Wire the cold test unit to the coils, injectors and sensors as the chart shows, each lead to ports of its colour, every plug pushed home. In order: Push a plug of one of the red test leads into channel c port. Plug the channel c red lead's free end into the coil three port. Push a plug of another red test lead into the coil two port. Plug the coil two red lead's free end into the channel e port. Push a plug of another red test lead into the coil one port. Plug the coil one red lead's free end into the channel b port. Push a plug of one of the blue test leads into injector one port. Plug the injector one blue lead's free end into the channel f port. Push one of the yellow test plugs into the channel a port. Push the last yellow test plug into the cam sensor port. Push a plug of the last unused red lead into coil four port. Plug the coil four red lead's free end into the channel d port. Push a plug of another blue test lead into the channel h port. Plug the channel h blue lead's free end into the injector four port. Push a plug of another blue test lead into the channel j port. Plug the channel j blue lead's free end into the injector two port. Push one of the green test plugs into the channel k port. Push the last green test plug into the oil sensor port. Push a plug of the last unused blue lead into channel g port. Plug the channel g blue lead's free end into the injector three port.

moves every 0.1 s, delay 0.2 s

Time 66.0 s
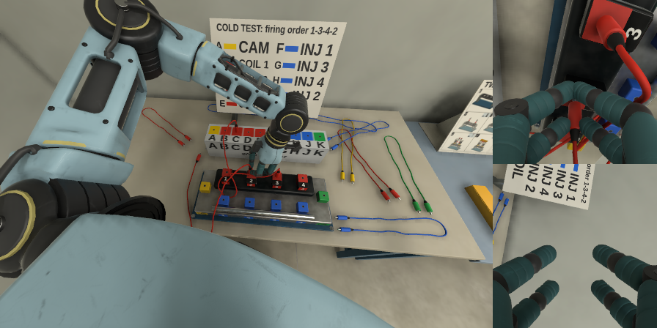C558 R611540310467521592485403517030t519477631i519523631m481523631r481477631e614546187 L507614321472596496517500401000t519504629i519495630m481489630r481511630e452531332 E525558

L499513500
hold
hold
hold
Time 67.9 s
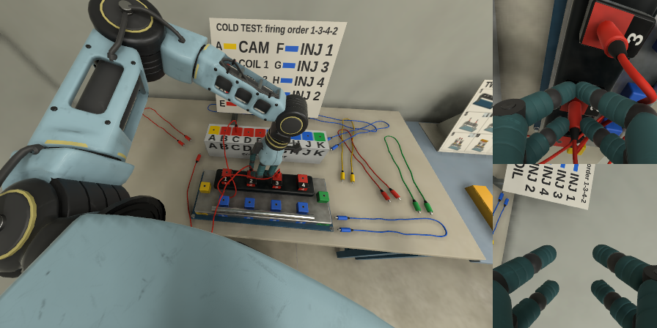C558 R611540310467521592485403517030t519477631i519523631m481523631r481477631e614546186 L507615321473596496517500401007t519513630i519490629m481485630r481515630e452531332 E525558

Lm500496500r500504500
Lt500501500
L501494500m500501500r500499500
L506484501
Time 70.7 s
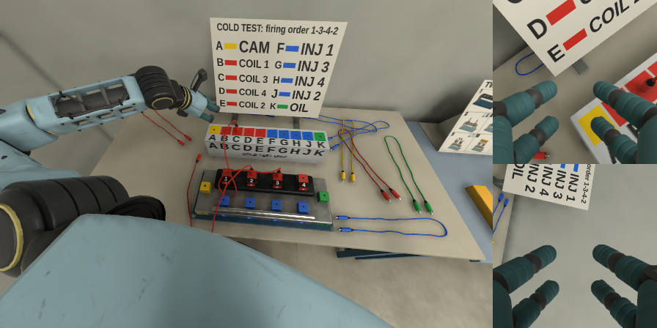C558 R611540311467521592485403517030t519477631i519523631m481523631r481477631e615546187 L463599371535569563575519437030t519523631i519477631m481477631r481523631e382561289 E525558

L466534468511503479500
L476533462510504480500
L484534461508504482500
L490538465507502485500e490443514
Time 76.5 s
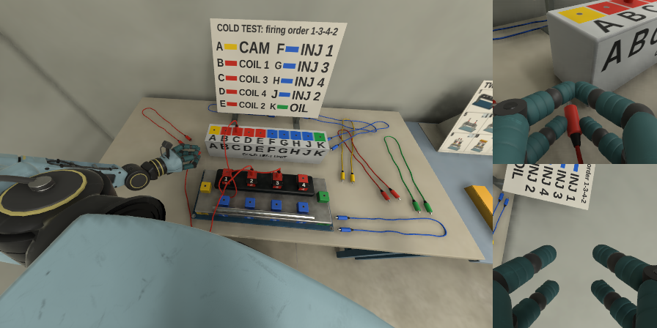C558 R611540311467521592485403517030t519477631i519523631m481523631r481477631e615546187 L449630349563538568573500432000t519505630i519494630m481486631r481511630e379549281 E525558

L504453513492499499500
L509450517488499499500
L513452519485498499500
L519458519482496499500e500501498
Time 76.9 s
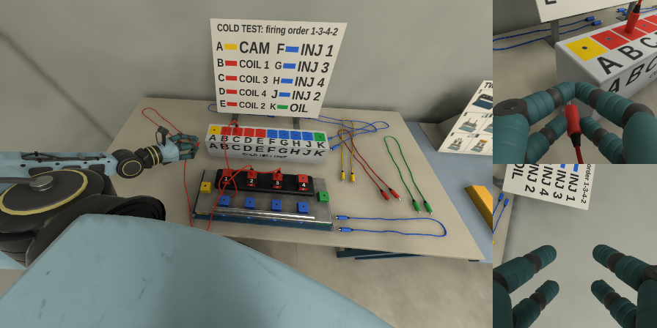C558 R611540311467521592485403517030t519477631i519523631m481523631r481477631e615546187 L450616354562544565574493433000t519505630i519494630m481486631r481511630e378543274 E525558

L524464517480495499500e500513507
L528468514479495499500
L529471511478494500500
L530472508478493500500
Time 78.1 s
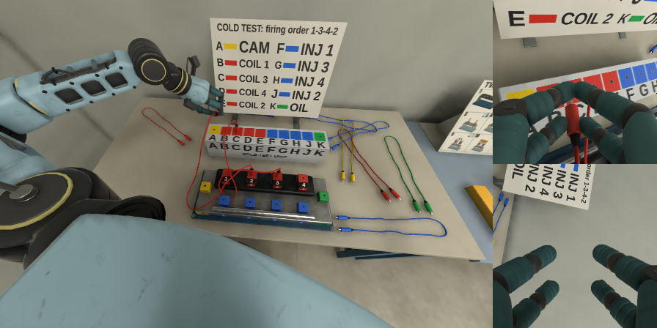C558 R611540311467521592485403517030t519477631i519523631m481523631r481477631e615546187 L478589364548582530587459473000t519505630i519494630m481487631r481511630e388550304 E525558

L528497503480489506500
L527498503481489507500
L527499503482489507500
L526501502482488507500
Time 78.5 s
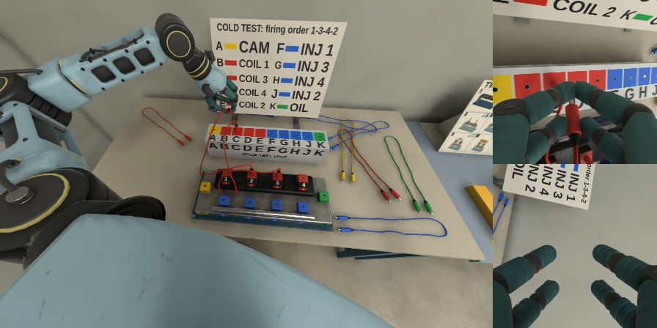C558 R611540310467521592485403517030t519477631i519523631m481523631r481477631e614546186 L487588365540591515592461494000t519505630i519494630m481487631r481511630e401552318 E525558

L526503502482488508500
L526506502482488509500e544496525
L525508502483488510500
L525510502484488510500
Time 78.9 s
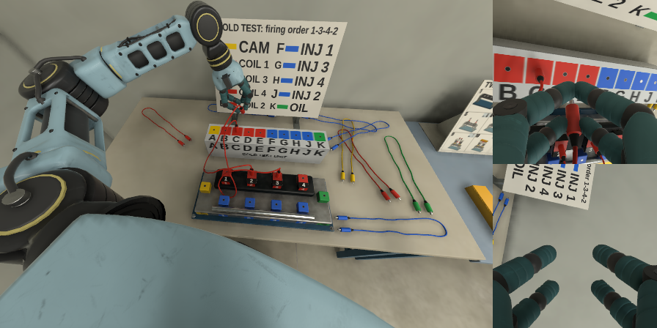C558 R611540310467521592485403517030t519477631i519523631m481523631r481477631e614546186 L496589366530595499594470515000t519505630i519494630m481487631r481511630e415552328 E525558

L525514502485488511500e546497516
Re501504502 L524518501485489511500e546484512
L521520501487489511500e544474508
L516520502490490509500e538477505
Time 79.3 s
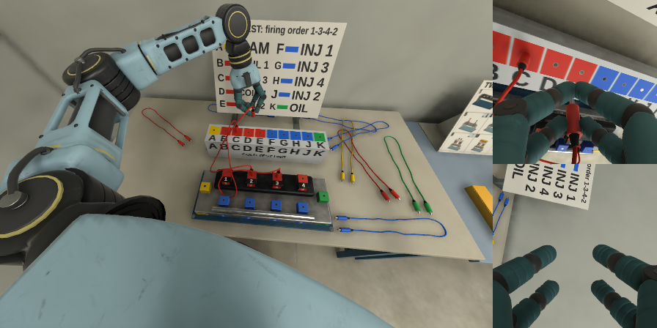C558 R611540310467521592485403517030t519477631i519523631m481523631r481477631e614546186 L505594366519597483594487532000t519505630i519494630m481487631r481511630e430550333 E525558

L511517502494492507500e530487503
L505511501e518495502
L501506500
L499502500500499500500
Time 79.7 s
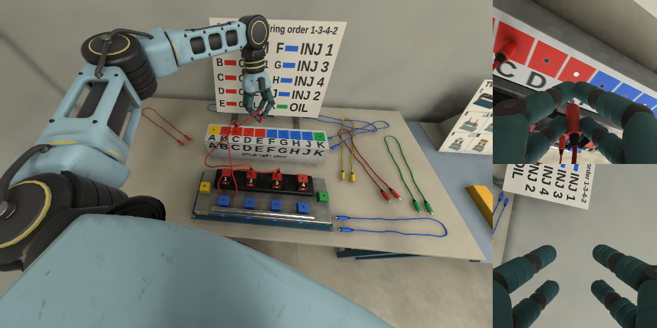C558 R611540310467521592485403517030t519477631i519523631m481523631r481477631e614546186 L509600366511596475591500541000t519505630i519494630m481487631r481511630e441543334 E525558

hold
hold
hold
L499499499
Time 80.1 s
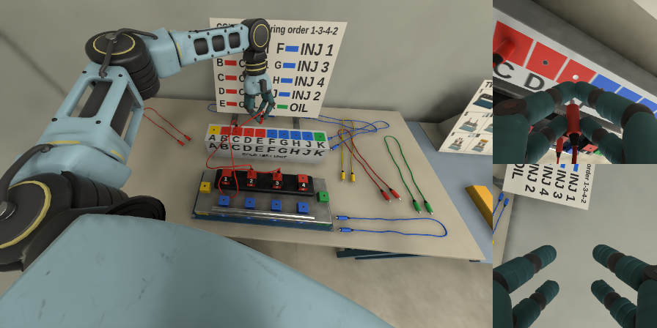C558 R611540310467521592485403517030t519477631i519523631m481523631r481477631e614546186 L509600367512596475591500542000t519505630i519494630m481487631r481511630e441543334 E525558

hold
L498499498
hold
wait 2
L500508499500507498500
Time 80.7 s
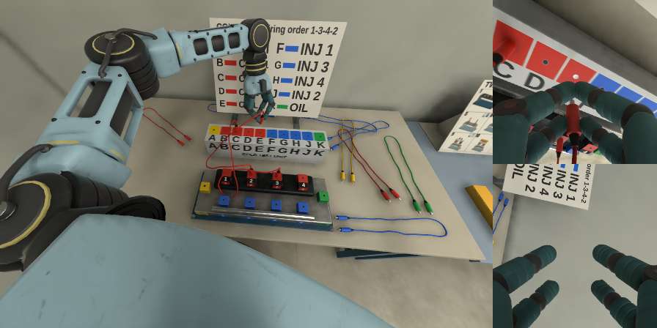C558 R611540310467521592485403517030t519477631i519523631m481523631r481477631e614546186 L509600366512596475591500542000t519505630i519494630m481487631r481511630e441543334 E525558

L502516500501513496500
L503522500501518495500
L504523500501518495500
L502520500501513496500
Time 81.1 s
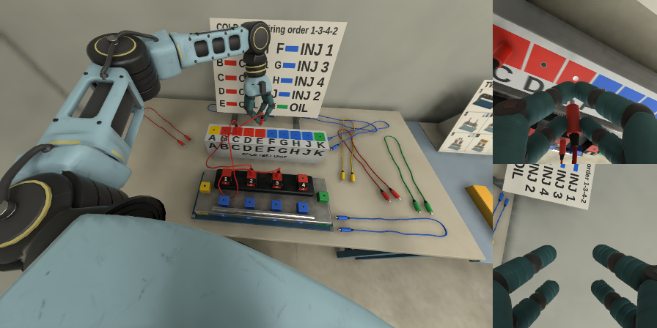C558 R611540310467521592485403517030t519477631i519523631m481523631r481477631e614546186 L510603366512596475594497534000t519505630i519494630m481487631r481511630e442546335 E525558

L501516500
L499511499
L499508499
hold
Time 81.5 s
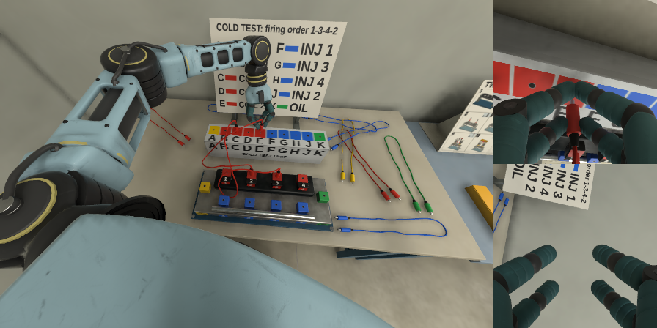C558 R611540310467521592485403517030t519477631i519523631m481523631r481477631e614546186 L511611367512596474598493520000t519505630i519494630m481487631r481511630e443549335 E525558

hold
hold
hold
hold
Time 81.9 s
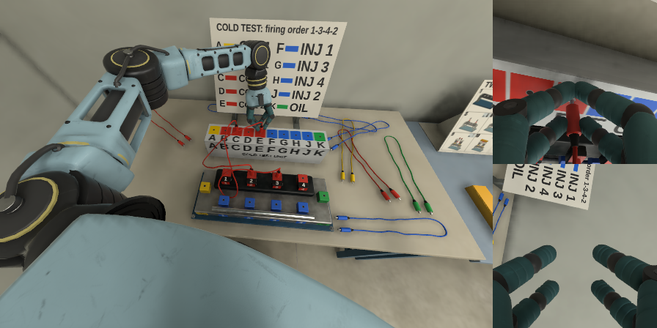C558 R611540310467521592485403517030t519477631i519523631m481523631r481477631e614546186 L511612367512596474598493520000t519505630i519494630m481487631r481511630e443550335 E525558

L499500501502502500500
L499500502504503501500
L499500502
L499500501502502500500
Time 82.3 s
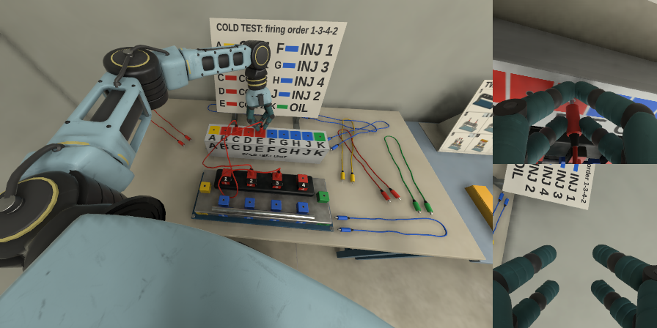C558 R611540310467521592485403517030t519477631i519523631m481523631r481477631e614546186 L511612367511596475598493518000t519505630i519494630m481487631r481511630e443549335 E525558

hold
hold
hold
L499501500t500488494i500519489m500524488r500478489
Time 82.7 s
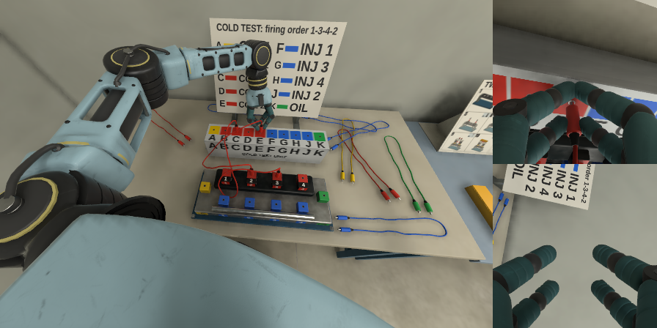C558 R611540310467521592485403517030t519477631i519523631m481523631r481477631e614546186 L511612368511597477598493516000t519505630i519494630m481487631r481511630e444549335 E525558

Lt500479487i500530478m500536476r500466478
Lt500474482i500536470m500543468r500460470
L499501500i500537469m500543467r500460469
L499502500
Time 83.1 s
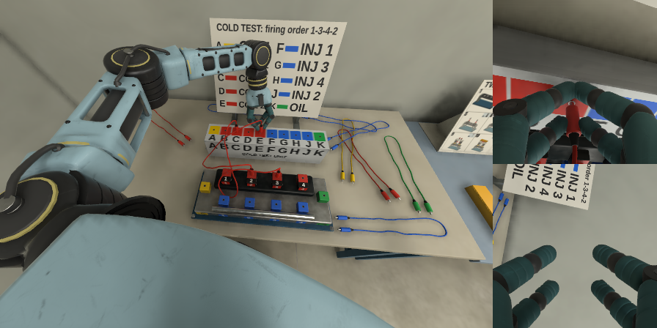C558 R611540310467521592485403517030t519477631i519523631m481523631r481477631e614546187 L511612368511597476598493516000t519504629i519495630m481487631r481510630e444549335 E525558

L499503500e503497500
L499506499e502498500
L499508500e502501500
L499511500
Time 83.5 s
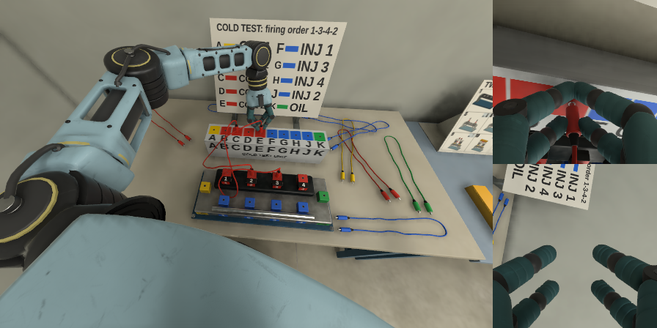C558 R611540310467521592485403517030t519477631i519523631m481523631r481477631e614546187 L511612368511597476598493516000t519504629i519495630m481487631r481510630e444549335 E525558

L499513500
hold
hold
hold
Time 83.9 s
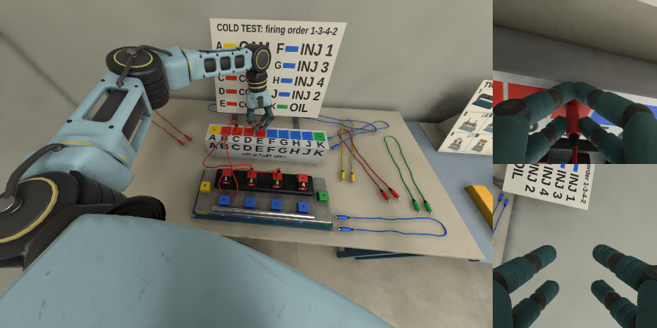C558 R611540311467521592485403517030t519477631i519523631m481523631r481477631e615546187 L511614368511596476598493516000t519504629i519495630m481487631r481510630e445550336 E525558

L499501500
L499496500
L499495500
hold
hold
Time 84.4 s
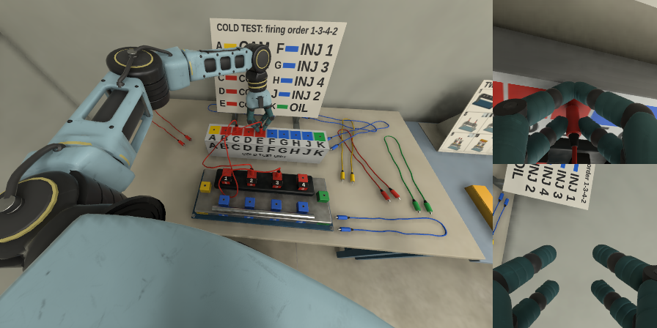C558 R611540311467521592485403517030t519477631i519523631m481523631r481477631e614546187 L511614368511596476598493516000t519504629i519495630m481487631r481510630e444549335 E525558

hold
hold
hold
hold
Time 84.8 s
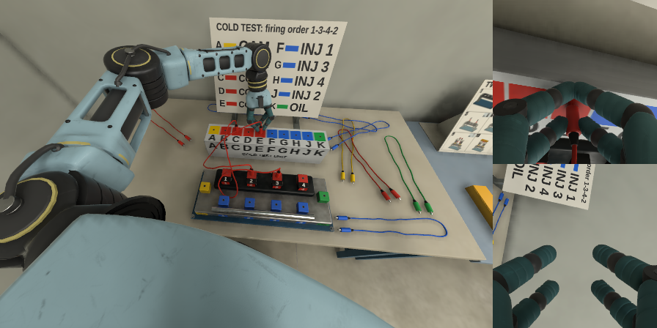C558 R611540310467521592485403517030t519477631i519523631m481523631r481477631e614546186 L511614367511597477598493516000t519504629i519495630m481487631r481510630e444549335 E525558

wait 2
Lt500480486i500532475m500538473r500465475
Lt500495496i500513491m500520489r500483490
Lt500513501i500490500m500497498r500505499
Lt500518502i500482502m500490500r500513501
Lm500489500r500514501
